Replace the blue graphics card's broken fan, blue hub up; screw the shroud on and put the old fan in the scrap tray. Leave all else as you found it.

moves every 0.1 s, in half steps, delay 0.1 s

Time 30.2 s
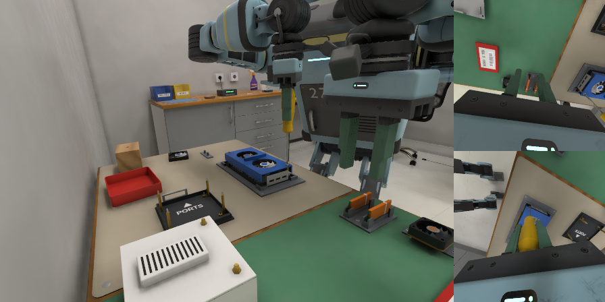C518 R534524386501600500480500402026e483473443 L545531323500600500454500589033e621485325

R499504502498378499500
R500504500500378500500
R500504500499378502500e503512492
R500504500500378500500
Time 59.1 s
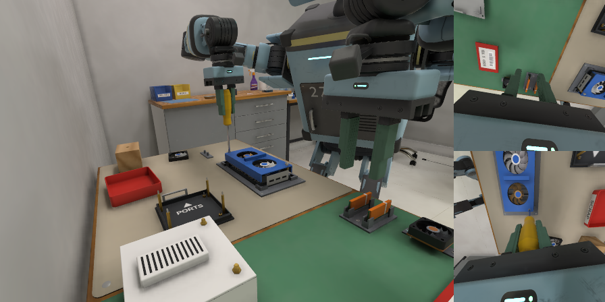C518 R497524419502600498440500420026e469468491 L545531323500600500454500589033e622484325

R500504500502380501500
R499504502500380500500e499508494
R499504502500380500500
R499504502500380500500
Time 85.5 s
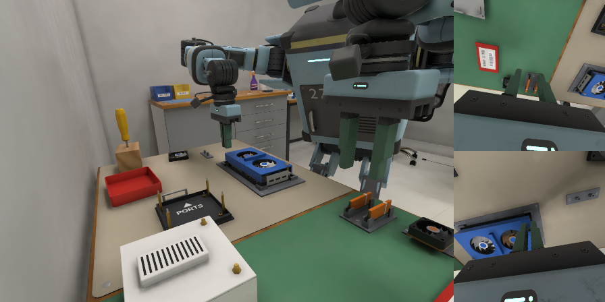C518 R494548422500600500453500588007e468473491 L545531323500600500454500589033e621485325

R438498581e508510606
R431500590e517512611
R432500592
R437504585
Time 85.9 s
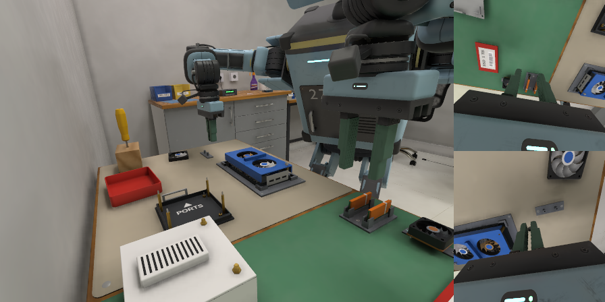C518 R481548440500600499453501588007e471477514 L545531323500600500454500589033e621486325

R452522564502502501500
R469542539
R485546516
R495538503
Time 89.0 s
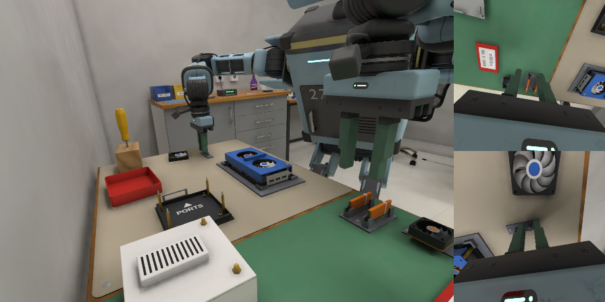C518 R474560450500600500454500589018e474484523 L545531323500600500454500589033e621486325

R508438493e501482506
R518426484e501476493
R542444457e486468456
R566472433e475466422
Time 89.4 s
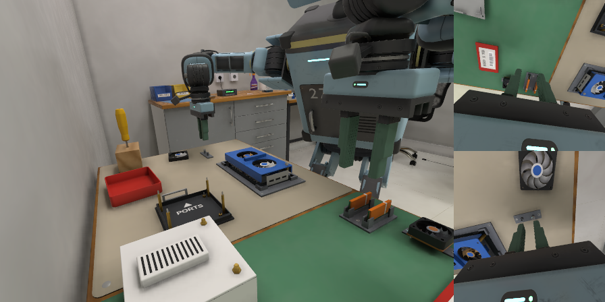C518 R478548445499600500454500589018e473479520 L545531323500600500454500589033e621486325

R579488417e473468399
R580498415e479472389
R583502415e486478379
R582502417e495480381
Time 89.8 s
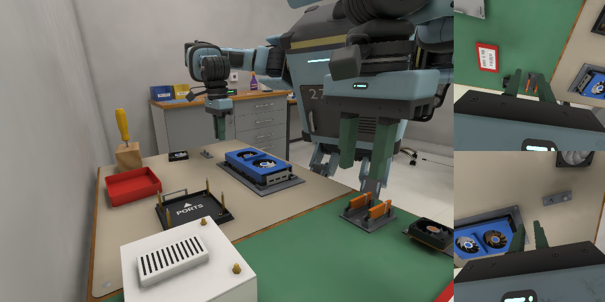C518 R495546427499600501454499589018e468473496 L545531323500600500454500589033e621485325

R580502415e506482377
R580500415e515486379
R582498417e522488385
R580500418e532496385
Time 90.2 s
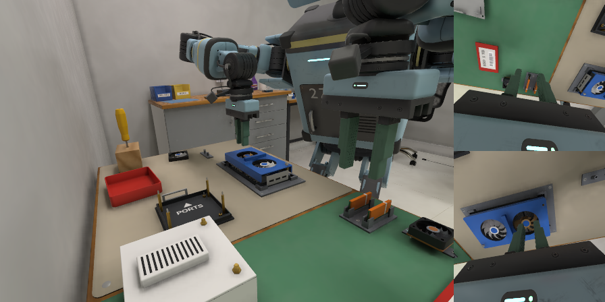C518 R512546409499600501454499589018e471469469 L545531323500600500454500589033e621485325

R580502418498498499500e540502389
R580500418e547500396
R575502424e551500407
R563504437
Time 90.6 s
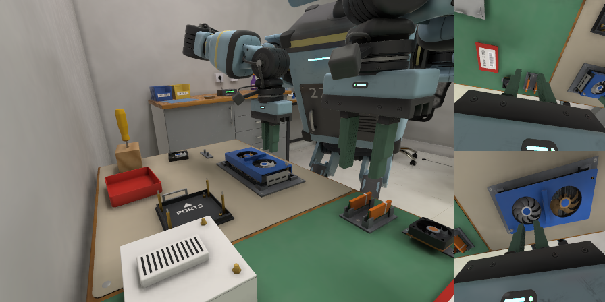C518 R529547392500600500453499589018e481469447 L545531323500600500454500589033e621486325

R538512459
R514522483
R502520497
R500508500
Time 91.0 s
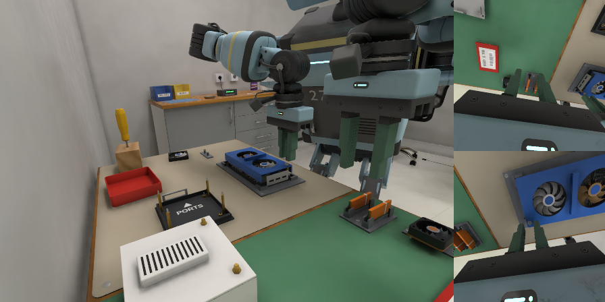C518 R534550386500600500453500589018e485472440 L545531323500600500454500589033e621486325

hold
R499500502
hold
hold
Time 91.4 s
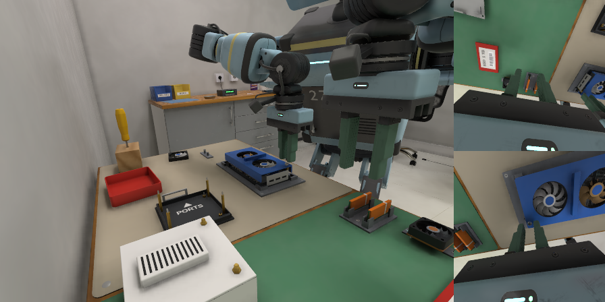C518 R534550386500600500453500589018e485472440 L545531323500600500454500589033e621486325

R496508499
R492514497
R494518498
R497516498
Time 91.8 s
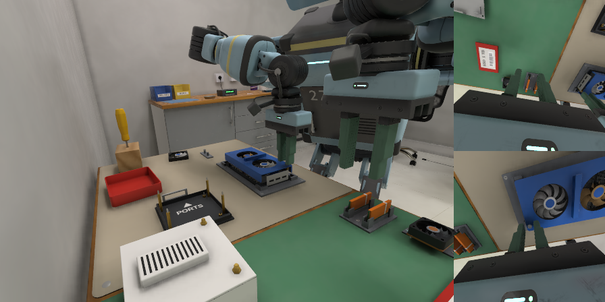C518 R533552386500600500454500589018e485473440 L545531323500600500454500589033e621486325

R500510500
R500504500
hold
R500500500501500498481
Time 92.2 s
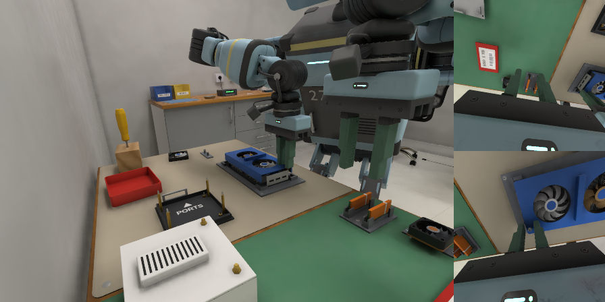C518 R533554386500600500453500588018e485474440 L545531323500600500454500589033e621486325

hold
hold
hold
hold
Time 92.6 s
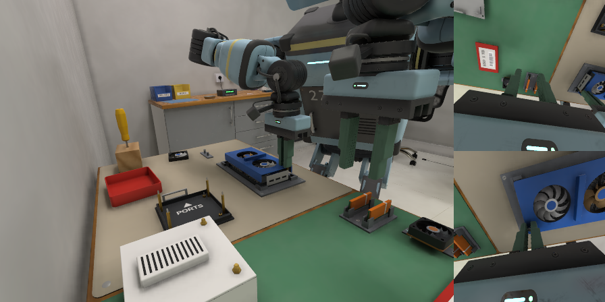C518 R533554386500600500453500588007e485475440 L545531323500600500454500589033e621486325

hold
R500494500
R500490500
hold
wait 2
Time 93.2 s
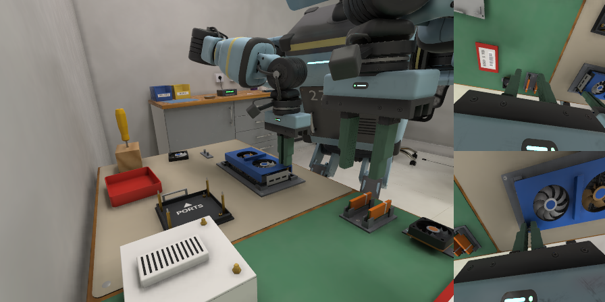C518 R533553386500600500453500588007e485474440 L545531323500600500454500589033e621486325

R500482500
R495464506
R469466532
R441480558e458484572
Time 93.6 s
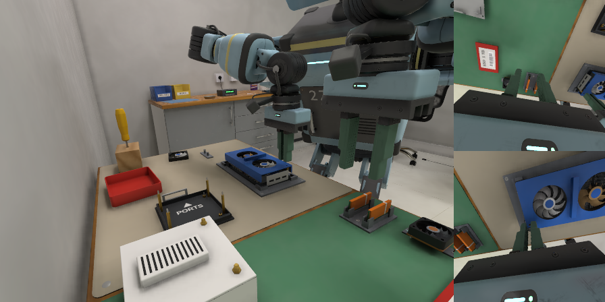C518 R532548387500600500453500588007e482471444 L545531323500600500454500589033e621486325

R421490577e450484598
R414498585
R413502590
R412498588e464502625
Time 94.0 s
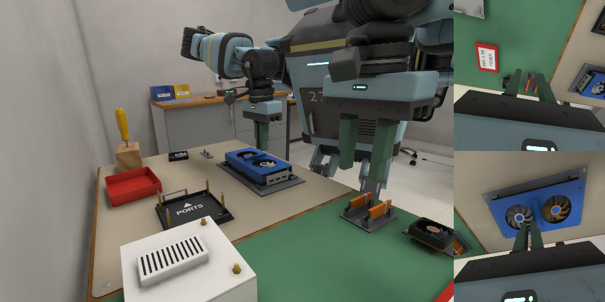C518 R515546404501600500453500588007e472470467 L545531323500600500454500589033e621487325

R412500588502502501500
R413500587
R412502588
R412500588e504520626
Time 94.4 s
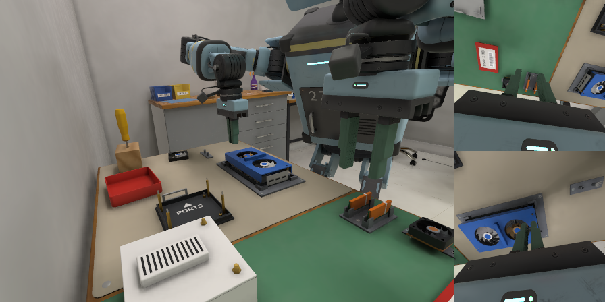C518 R497546423501600500454500589007e468474495 L545531323500600500454500589033e621487325

R416500586e513522618
R422506579e519526602
R445530556e514526562
R468550531e506520531
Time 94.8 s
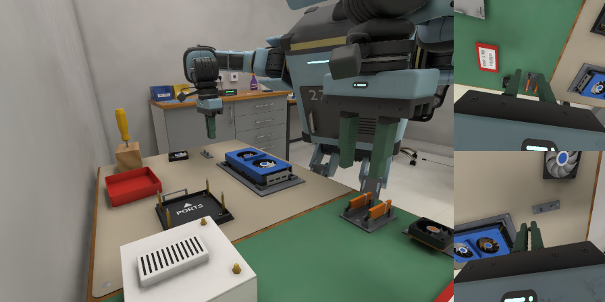C518 R480547440501600500454500589007e471479516 L545531323500600500454500589033e621486325

R486554512
R496542502499500502500
R500524500
hold
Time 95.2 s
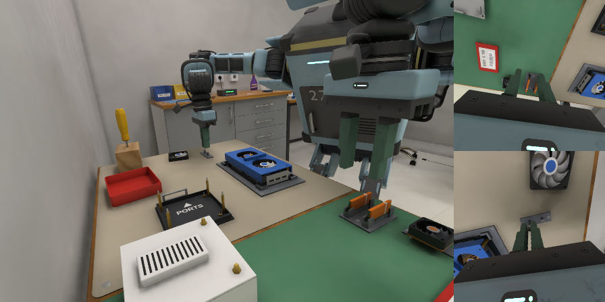C518 R477557443500600500454500589007e471482516 L545531323500600500454500589033e621486325

hold
R501500498
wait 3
R500506500
R498512499
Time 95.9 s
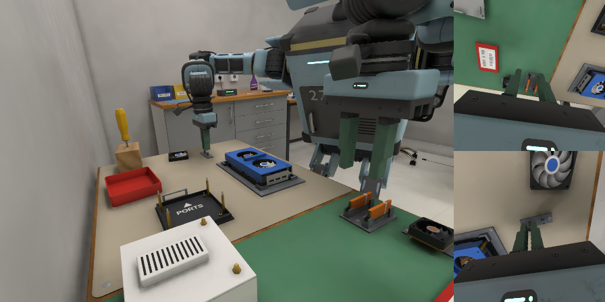C518 R478558443500600500454500589007e471482516 L545531323500600500454500589033e621486325

R497512500
R500510500
R500506500
hold
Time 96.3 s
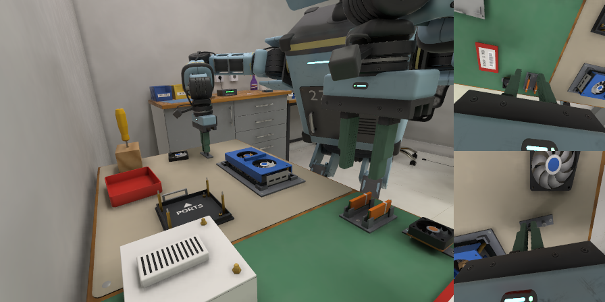C518 R477560443500600500454500589007e471483516 L545531323500600500454500589033e621486325

hold
hold
R500504500
R500508500
hold
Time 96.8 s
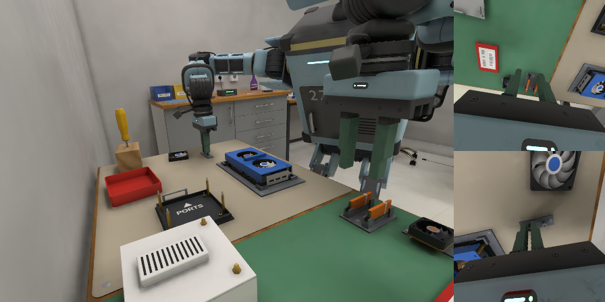C518 R477561443500600500454500589007e471483516 L545531323500600500454500589033e621486325

R500504500
hold
hold
R500504500500500500511
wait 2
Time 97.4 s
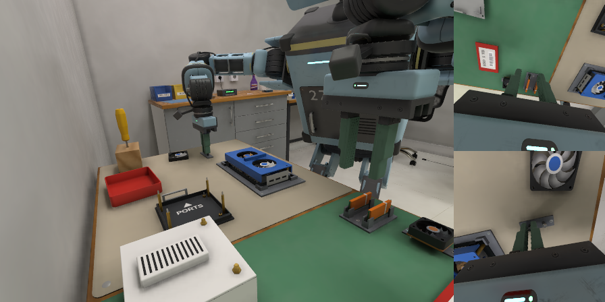C518 R477561443500600500454500589016e471483515 L545531323500600500454500589033e621486325

hold
hold
hold
R500486500 L493502515
R500468500 L488504534
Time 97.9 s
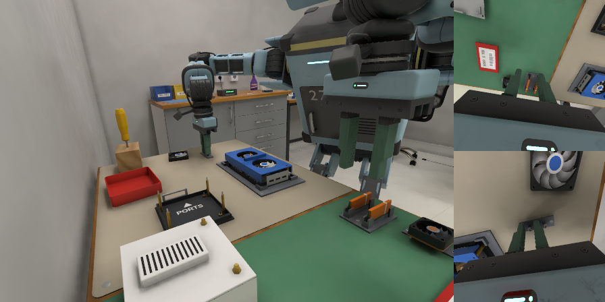C518 R477561443500600500454500589018e471483516 L544531324500600500454500589033e621486325

R500444500 L480508558
R500426503 L473510576
R500410503e508472512 L468512592
R502406507501500498514 L466514601
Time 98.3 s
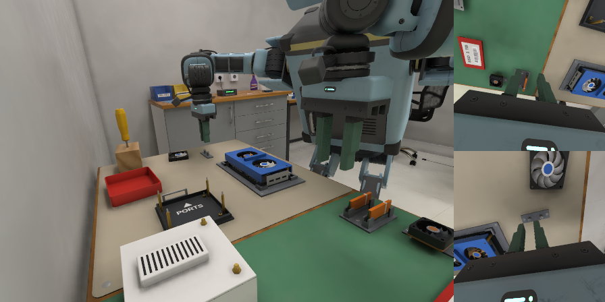C518 R477548443500600500454500589018e472481518 L540532336500600500454500589033e617487326

R506424525 L463516604
R505448545 L463514604
R504472547 L461514607
R503488535 L462514605
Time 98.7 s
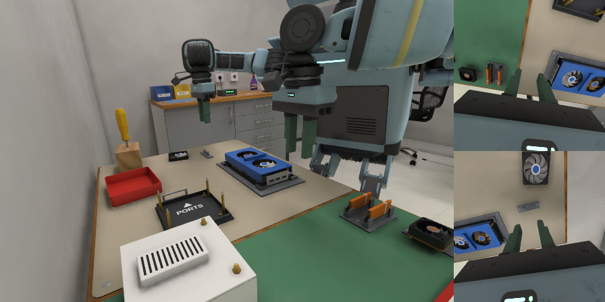C518 R478533450500600500454500589032e476479527 L531536362500600500454500589033e602489333

R502496517 L463514604
L463514604
R500500500 L462514605
L462514603
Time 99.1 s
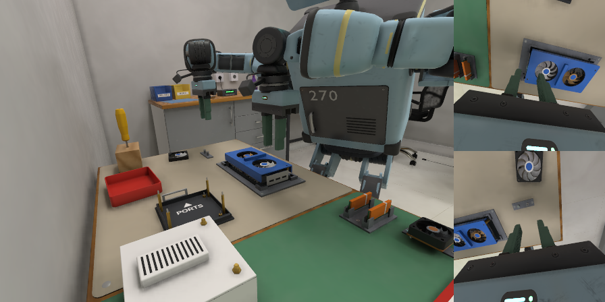C518 R479533452500600500454500589032e477480529 L523539384500600500454500589033e588491343

L467512593
L472512580
L482514555
L488516531
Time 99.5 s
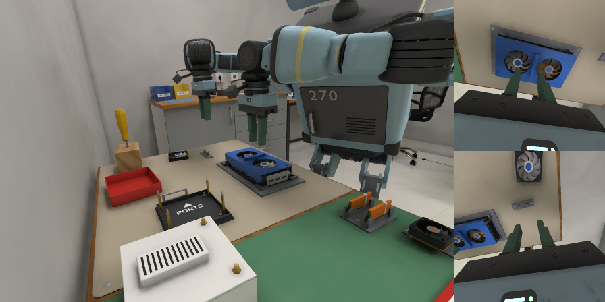C518 R478533453500600500454500589032e477480529 L517542401500600499454501589033e578492354

L496510512
hold
hold
hold
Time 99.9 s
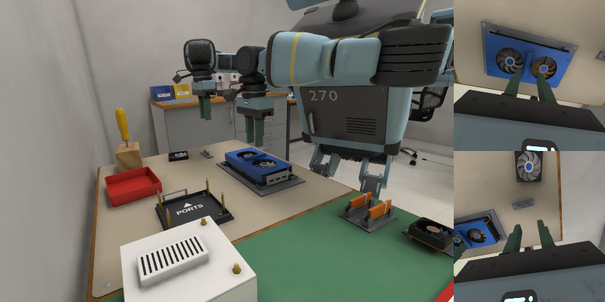C518 R479533452500600500454500589032e477480529 L516543403500600500454500589033e577493355

L500510497
L499522492
L500534490
L501536493501500498500
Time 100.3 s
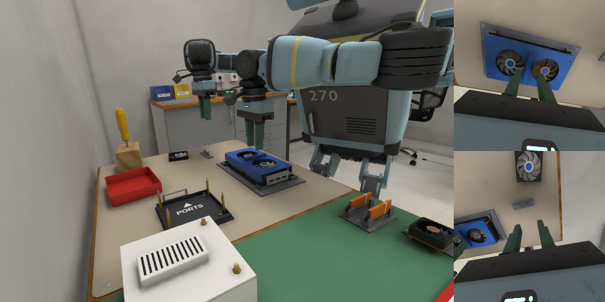C518 R479533452500600500454500589032e477480529 L516547401500600499454500589033e578495355

L500532497
L500526500
L500514500
hold
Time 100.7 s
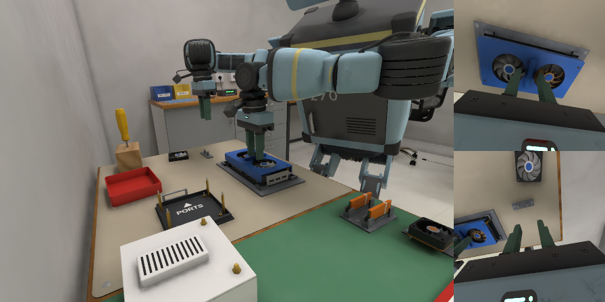C518 R479533452500600500454500589032e477480529 L516553401501600500454500589033e578498355

L500500500
hold
L500500500500500500467
hold
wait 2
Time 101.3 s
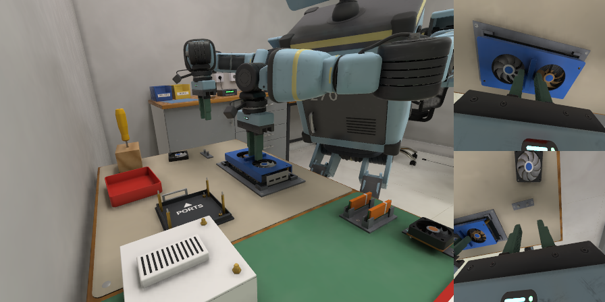C518 R479533452500600500454500589032e477480529 L516553401501600500454500589010e578498355

hold
hold
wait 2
L500482500
R501500498500498500540 L500460500
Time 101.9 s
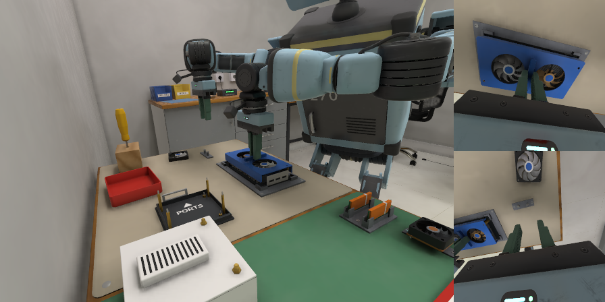C518 R479533452500600500454500589032e477480529 L516552401501600500454500589009e578497355

R507502491500490500540 L501438498
R515504481500478500540 L505428491
R526506467500462500540 L511432467
R537508453500448500528 L519448441
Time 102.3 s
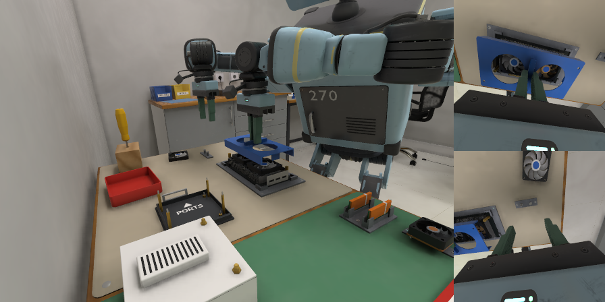C518 R481533449500600500441500580075e475478524 L517538398500600500454500589009e579490352

R550512437500432500500e476470427 L527470414
R558514426500420500500e477462407 L532488398
R565514419500410500500e478464396 L537496389
R566514417500408500500e484474388 L537498392
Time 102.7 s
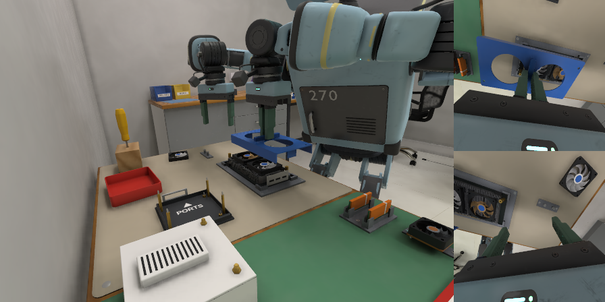C518 R493536434500600500406500535089e470471506 L524533378500600501454500589009e591488341

R563514420500410500500e490484390 L536498393
R561516426498416499500e498492396 L535498395499500502500
R551512436498428499500e504494411 L532496398
R542510447500442500500 L532498405
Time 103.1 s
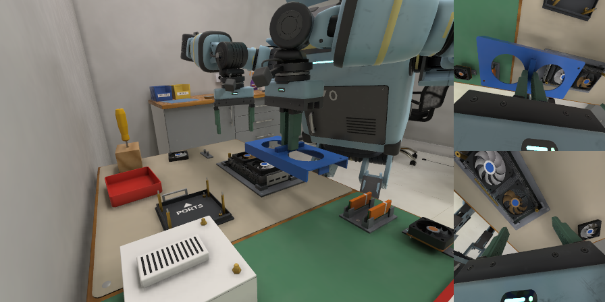C518 R505539419500600500402500480089e469469488 L531533358500600500454499589009e601488333

R529506464500460500500 L524498427
R519504477498474499500 L515498453
R507502491498486499500 L506498479
hold
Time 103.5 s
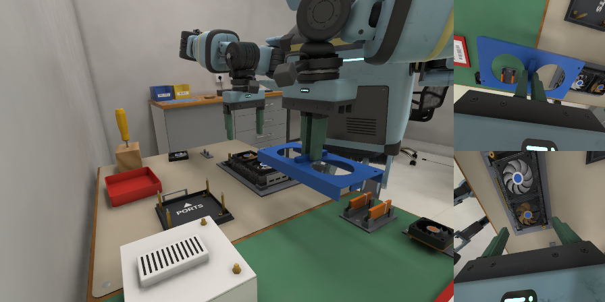C518 R510540412500600500411500453089e470469475 L535533344500600500454500589009e611488328

L500500500
R500500500
R500504500
R501518498
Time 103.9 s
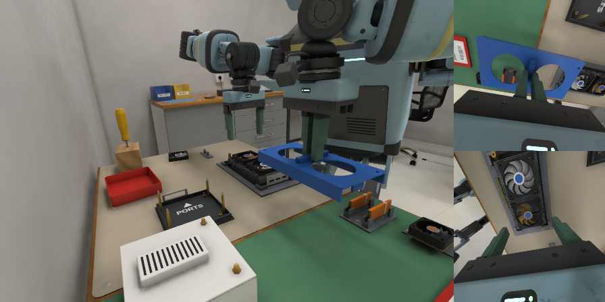C518 R510540412500600500412500453089e470469475 L535533344500600500454500589009e611488328

R503538500
R503556500
R502566501e499530482
R502558501500502500500e500524484
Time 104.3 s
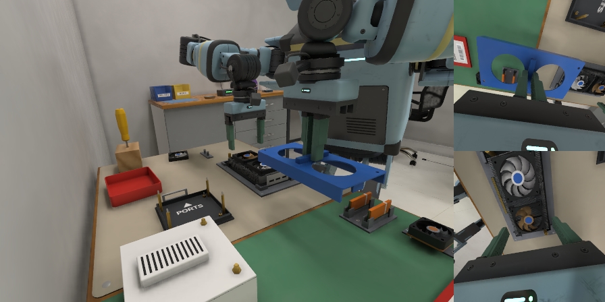C518 R511551412500600500412500453089e470474473 L535533344500600500454500589009e611488329

R502544501
R502526501
hold
hold
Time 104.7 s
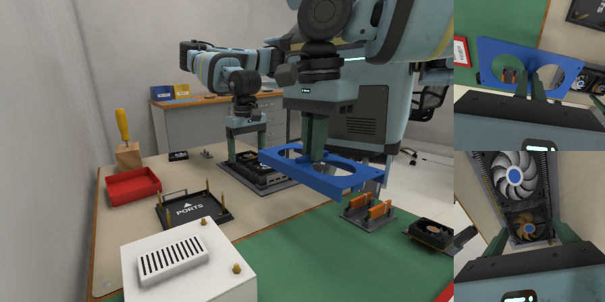C518 R511557412500600500411500454089e469477471 L535533344500600500454500589009e611488329

hold
R500500500500500500460
R500500500500500500460
R500500500500500500460
R500500500500500500460
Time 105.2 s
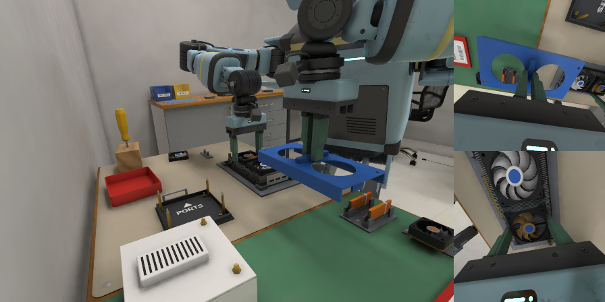C518 R511557412500600500411500454069e469477471 L535533344500600500454500589009e611488329

R500500500500500500490
R500500500500500500490
R500500500500500500490
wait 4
R500486500
R500470500
R500450500
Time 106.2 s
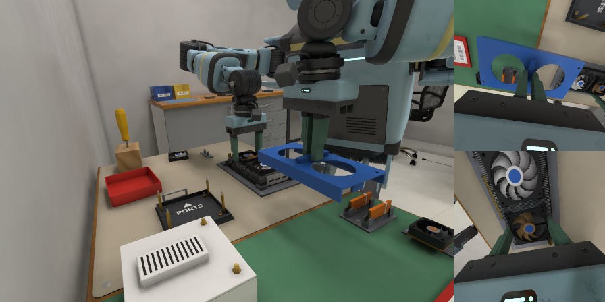C518 R511555412500600500411500454068e470476472 L535533344500600500454500589009e611488329

R496436499502502501500
R470430489500516500500e505464517
R439438480500534500500e503470522
R411462470500550500500e499486520
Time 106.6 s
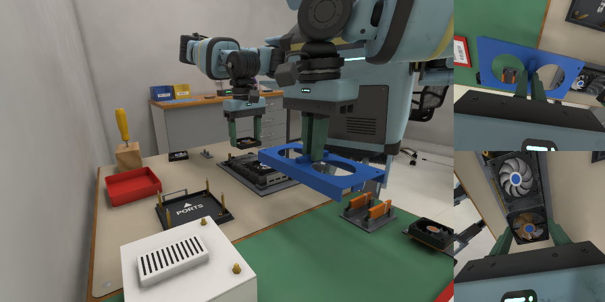C518 R507542411500600500408500462068e470469476 L535533344500600500454500589009e611488329

R395486465500558500500e498502509
R387498462500562500500e498508499
R386500460500562500500e500506490
R386500460499564502500e502506481
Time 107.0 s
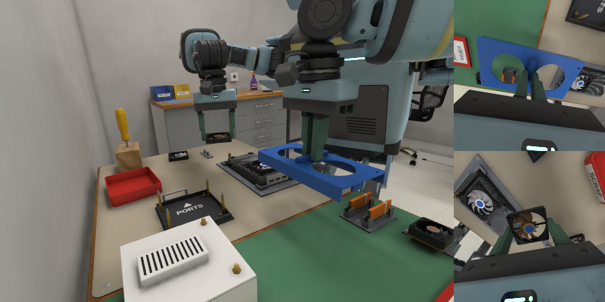C518 R484539403501600501400501504068e470470476 L535533344500600500454500589009e611488329

R386500460499564502500e504508473
R389500460499564502500e506512464
R387500459499562502500e509516451
R393500461500560500500e515514443
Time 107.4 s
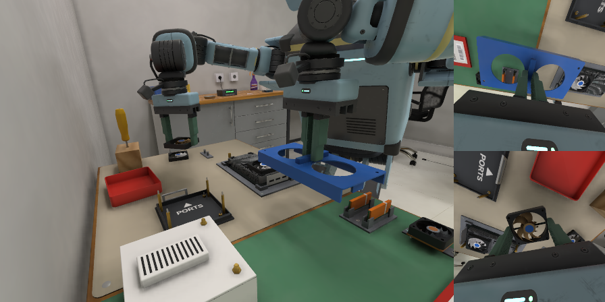C518 R460539395500600500413500549068e471473468 L535533344500600500454500589009e611488329

R403502464500554500500
R414508467499550502500
R424520470499542502500
R449534480499528502500
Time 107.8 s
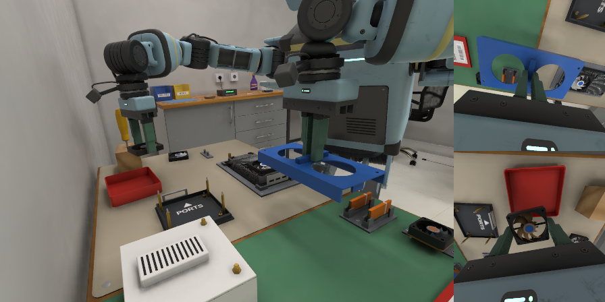C518 R439540388501600500438501579068e476478454 L535533344500600500454500589009e611488328

R477540490500512503500
R495530496
R500514500500500500500
hold
